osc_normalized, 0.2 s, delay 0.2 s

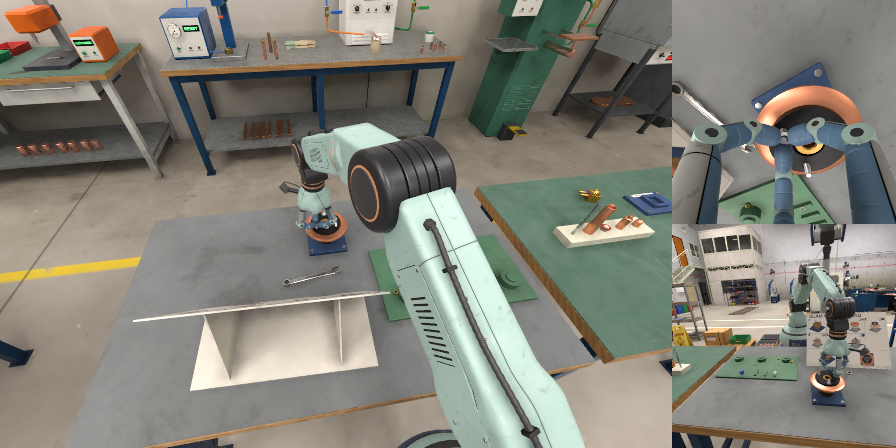R 611 149 952, 1 0 -100, 48 -88 0, 10, tips 0 -12 132, 11 6 132, -12 6 132. Base. Camera 49 195 1551, 67 -13 -73, -18 -98 0

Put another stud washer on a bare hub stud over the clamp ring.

[0.000, 0.000, -0.003, 0.000, 0.000, 0.000, 1.00, 0.000, 0.000, 0.000, -0.002, 0.007, 0.003, 0.000, 0.000, 0.000, 0.000, 0.000, 0.000]
